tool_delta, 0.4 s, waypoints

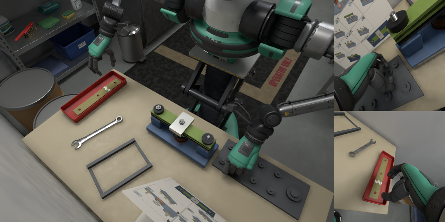R -273 589 669, 1 100 0, -75 1 -67, 54, tips 15 12 125, 24 81 125, 7 81 125, -10 40 66, -22 39 60. L 202 697 282, 0 100 1, 63 -1 77, 16, tips 17 -25 106, 17 -69 108, 6 -43 74, -10 -40 66, -21 -39 60. Base. Camera 1542, -2 80 60, 100 3 0

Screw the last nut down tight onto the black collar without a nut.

R500500500500500500499t500501500i500500500m500500500r500500499l500500500 L500500500500500500491t501495500i501507500m500500500l499500499 B500500500
